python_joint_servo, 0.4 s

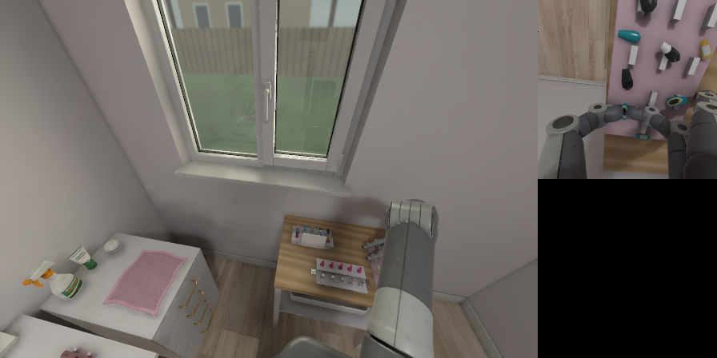R joints 5 66 -25 72 17 58 -158, 689 -226 12, 0 2 -100, -24 97 2, 5, tips 0 -19 158, 30 117 164, 0 10 160, -30 119 162. Torso joints 768. Base. Camera 21 187 890, 74 28 -62, 35 -94 0
arm.servo_j([0.093, 1.149, -0.443, 1.251, 0.288, 1.019, -2.756])
arm.gripper.move(0.005)
arm.move_thumb(0.000, -0.019, 0.158)
arm.move_index(0.030, 0.117, 0.164)
arm.move_middle(0.000, 0.010, 0.160)
arm.move_ring(-0.030, 0.119, 0.162)
torso.move(0.768)
base.move(0.000, 0.000, 0.000)

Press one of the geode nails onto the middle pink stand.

arm.servo_j([0.081, 1.067, -0.453, 1.284, 0.238, 1.076, -2.759])
arm.gripper.move(0.000)
arm.move_thumb(0.000, -0.014, 0.156)
arm.move_index(0.030, 0.119, 0.162)
arm.move_middle(0.000, 0.004, 0.158)
arm.move_ring(-0.030, 0.115, 0.165)
